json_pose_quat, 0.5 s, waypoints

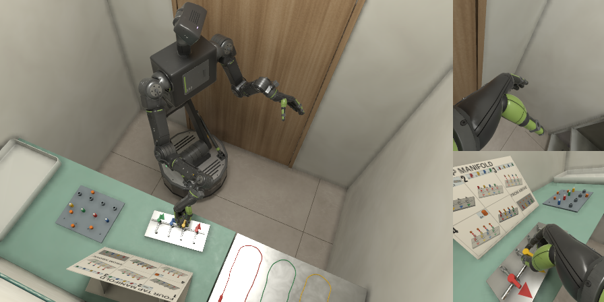R 560 -477 75, 58 -45 -68, -61 -79 0, 3, tips 15 34 124, 16 60 125, 7 45 63, -10 43 56, -22 41 51. L 522 279 183, 82 -30 -49, -29 -95 9, 96, tips 15 12 123, 21 -106 124, 4 -106 125, -13 -107 122, -28 -104 102. Base. Camera 1002 -687 1542, -35 36 -86, 68 73 3
{"right": {"position": [0.560, -0.477, 0.075], "rotation": [0.129, 0.868, -0.296, 0.377], "gripper": 0.003, "thumb": [0.015, 0.034, 0.124], "index": [0.016, 0.060, 0.125], "middle": [0.007, 0.045, 0.063], "ring": [-0.010, 0.043, 0.056], "little": [-0.022, 0.041, 0.051]}, "left": {"position": [0.522, 0.279, 0.183], "rotation": [0.113, 0.858, -0.104, 0.490], "gripper": 0.096, "thumb": [0.015, 0.012, 0.123], "index": [0.021, -0.106, 0.124], "middle": [0.004, -0.106, 0.125], "ring": [-0.013, -0.107, 0.122], "little": [-0.028, -0.104, 0.102]}, "base": [0.000, 0.000, 0.000]}

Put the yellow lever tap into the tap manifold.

{"right": {"position": [0.561, -0.477, 0.067], "gripper": 0.000, "thumb": [0.016, 0.049, 0.119], "index": [0.018, 0.046, 0.120], "ring": [-0.011, 0.043, 0.056], "little": [-0.021, 0.041, 0.051]}}
